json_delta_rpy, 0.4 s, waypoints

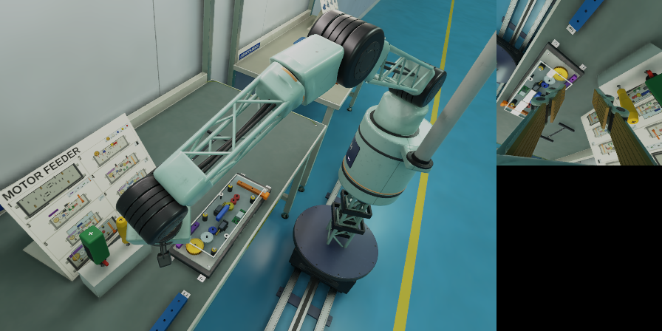R 728 662 990, 12 -43 -89, 96 26 0, 60. Base. Camera 538 1105 1705, 2 -73 -68, -98 -15 13

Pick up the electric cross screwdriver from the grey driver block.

{"arm": {"position": {"x": 78.0, "y": 35.2, "z": 54.5}, "rotation": {"roll": 20.0, "pitch": 5.3, "yaw": -14.8}}}
